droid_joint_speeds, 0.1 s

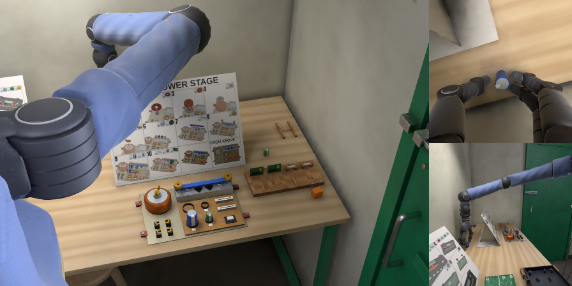R joints 81 39 -104 70 -68 1 55, 887 -366 44, 0 3 -100, 38 92 3, 40, tips 0 -31 177, 15 31 178, -15 30 178. Torso joints 835. Base. Camera -591 -313 1180, 73 -21 -65, -27 -96 -1

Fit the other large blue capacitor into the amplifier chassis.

[0.00, 0.00, 0.00, 0.00, 0.00, 0.00, 0.00, 0.89, 0.000, 0.026, 0.000, 0.000, -0.025, 0.000, 0.000, -0.020, 0.000, 0.000, 0.000, 0.000, 0.00]
